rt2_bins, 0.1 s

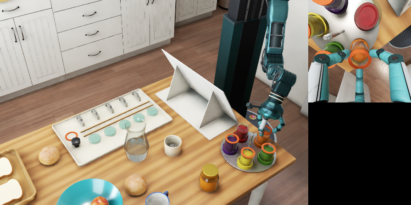R 496 -292 99, 0 0 -100, -44 90 0, 53, tips 0 -34 152, 30 17 152, -31 18 152. Base. Camera 1276 -1162 1155, -70 30 -65, 40 92 0

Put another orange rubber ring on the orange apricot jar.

0 128 128 124 128 128 128 189 128 129 128 127 127 128 129 127 128 128 128 128
